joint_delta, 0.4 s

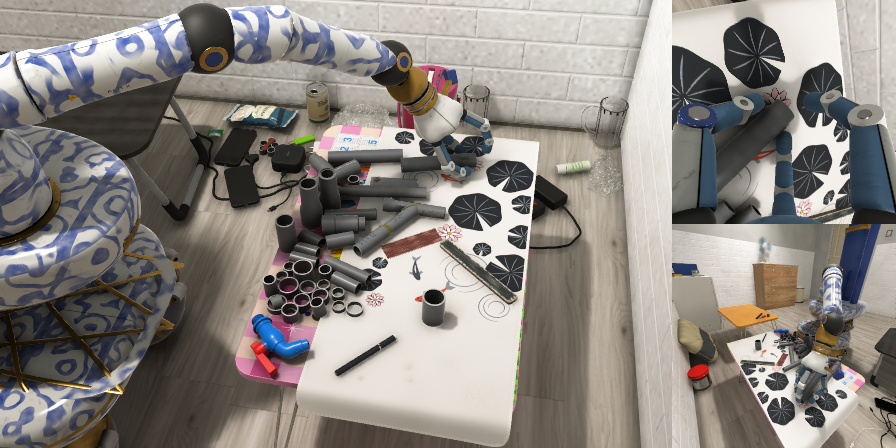R joints -33 80 9 42 138 -30 -71, 709 407 338, 56 14 -82, 61 -74 29, 44, tips 0 -30 146, 26 15 147, -26 15 147. Torso joints 101. Camera 753 -681 1236, -19 69 -70, 98 21 -6

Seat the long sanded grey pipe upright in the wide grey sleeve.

R500499498504499503503492t500506500i494496500m506497500
